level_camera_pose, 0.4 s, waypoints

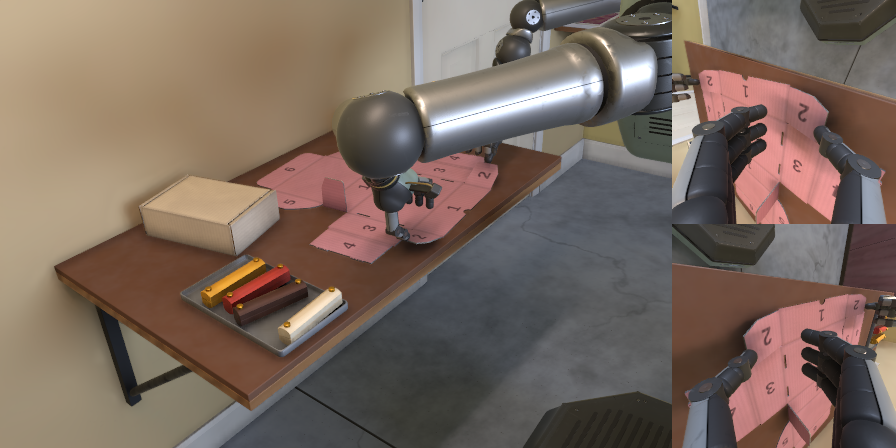R 279 625 1387, -36 80 -49, -46 -61 -65, 51, tips 0 -41 147, 23 28 146, 0 28 146, -23 28 146. L 95 628 1128, 35 80 49, -45 60 -66, 55, tips 0 45 147, 23 -28 147, 0 -28 147, -23 -28 147. Base. Camera 695, -4 49 87, 100 8 0
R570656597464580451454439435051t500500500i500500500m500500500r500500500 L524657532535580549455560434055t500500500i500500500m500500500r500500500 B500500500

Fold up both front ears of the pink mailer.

R565649589464579450455438436034t500518497 L529650539536579550455562435034t500478496 B500500501
